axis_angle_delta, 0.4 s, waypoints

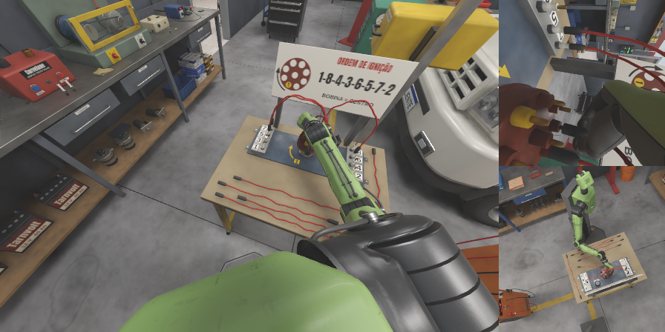R 592 -485 162, 31 -79 -53, 93 36 -1, 5, tips 13 34 124, 16 63 126, 7 45 63, -10 43 56. Base. Head -18 56. Camera 118 -23 698, 53 -17 -83, -31 -95 0

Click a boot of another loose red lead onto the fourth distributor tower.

position: 0.0 0.0 1.1; rotation: -0.21 -0.16 -0.97 0.4; gripper: 0.7; thumb: 0.1 -0.2 0.0; index: -0.1 0.1 0.0; middle: 0.0 0.0 0.2; ring: 0.0 -0.1 0.2
base: 0.0 0.0 0.0
